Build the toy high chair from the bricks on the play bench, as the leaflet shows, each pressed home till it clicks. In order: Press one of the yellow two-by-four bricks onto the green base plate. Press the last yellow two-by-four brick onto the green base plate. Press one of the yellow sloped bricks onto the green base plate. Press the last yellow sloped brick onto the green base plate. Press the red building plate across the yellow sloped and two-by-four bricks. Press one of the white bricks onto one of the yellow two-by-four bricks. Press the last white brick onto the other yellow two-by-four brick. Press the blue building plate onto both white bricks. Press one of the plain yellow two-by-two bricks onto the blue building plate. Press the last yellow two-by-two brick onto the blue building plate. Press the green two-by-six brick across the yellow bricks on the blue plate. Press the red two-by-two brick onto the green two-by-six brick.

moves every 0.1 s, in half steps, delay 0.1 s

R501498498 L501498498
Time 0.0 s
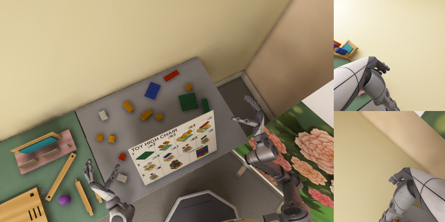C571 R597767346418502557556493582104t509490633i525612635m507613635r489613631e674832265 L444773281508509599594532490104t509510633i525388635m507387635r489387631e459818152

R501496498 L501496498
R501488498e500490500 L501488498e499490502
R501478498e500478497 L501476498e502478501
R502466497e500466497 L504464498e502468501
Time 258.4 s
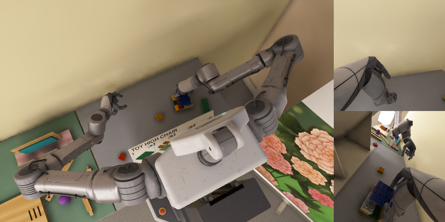C571 R535811376499600498402499478029t515519622i517580624m507548568r489546560e636719391 L455803366561573531545500411027t514479634i516419635m507453580r489457571e392733261

Rt500510498
Rt500510498
Rt500510498
Rt500510498
Rt500510498
Rt500510498
R501500498t500510498
R509510500t500510498
R517518502t500510498
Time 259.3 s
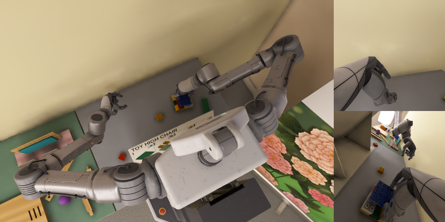C571 R536811376499600498402499478029t515519622i517580624m507548568r489546560e637719391 L455803366561573531545500411027t514479634i516419635m507453580r489457571e393733261

R519520503t500510498
R514516503499500502500t500510498
R508510502t500510498
R503506499t500510498
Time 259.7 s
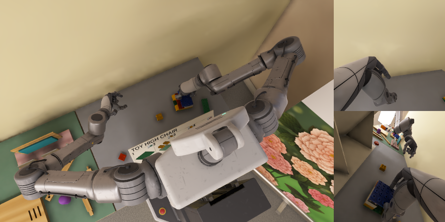C571 R539815377499600497402498478029t515519622i517580624m507548568r489546560e638720390 L455803366561573531545500411027t514479634i516419635m507453580r489457571e393733261

R500504500t500510498
R500504500t500510498
R498502499t500510498
Rt500510498
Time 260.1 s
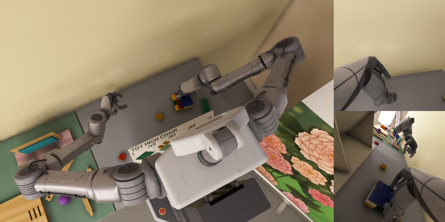C571 R539817377499600497402498478029t515519622i517580624m507548568r489546560e638721390 L455803366561573531545500411027t514479634i516419635m507453580r489457571e393733261

R500498496t500510498
Rt500510498
R503500495t500510498
Rt500510498
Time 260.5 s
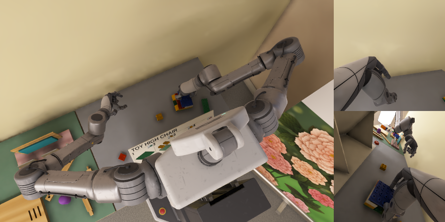C571 R539817377499600497402498478029t515519622i517580624m507548568r489546560e638721390 L455803366561573531545500411027t514479634i516419635m507453580r489457571e393733261

R503500499t500510498
Rt500510498
R504500502t500510498
R502498501t500510498
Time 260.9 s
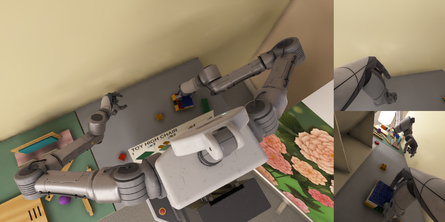C571 R539817377499600497402498478029t515519622i517580624m507548568r489546560e638721390 L455803366561573531545500411027t514479634i516419635m507453580r489457571e393733261

R500498500t500510498
R498500499t500510498
R499502497t499510498
R499504497t499510498
